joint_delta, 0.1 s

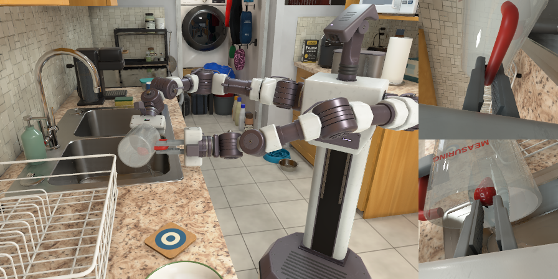R joints 111 77 -107 83 -32 27 -100, 637 -452 72, 75 49 -45, 55 -84 0, 16. L joints 100 -23 -125 56 13 -30 -154, 653 -384 110, 64 -76 2, 11 6 -99, 11. Torso joints 578. Camera 1246 215 491, -76 -52 -39, -56 83 0

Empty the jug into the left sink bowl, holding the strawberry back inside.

R479520509540545457529500 L515498461494535519467489
